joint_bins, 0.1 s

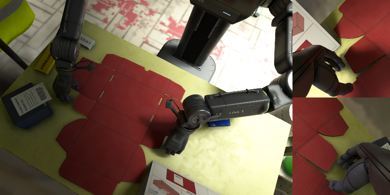R joints 94 41 -111 63 91 -46 21, 672 -300 27, -12 -1 -99, 99 9 -12, 35, tips 13 15 104, 18 63 106, 3 63 105, -10 64 102, -23 66 92. L joints 84 27 -93 78 59 -68 64, 635 105 27, -12 -1 -99, -99 -9 12, 35, tips 13 -15 104, 18 -63 105, 3 -63 105, -10 -64 102, -23 -65 92. Torso joints 581. Base. Camera 786 29 730, -33 -11 -94, -51 86 8

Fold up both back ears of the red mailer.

127 127 128 128 127 129 129 111 128 128 128 128 128 128 128 128 128 128 128 128 128 128 128 127 127 128 127 127 129 128 111 128 128 128 128 128 128 128 128 128 128 128 128 128 128 128 128 128 128 128
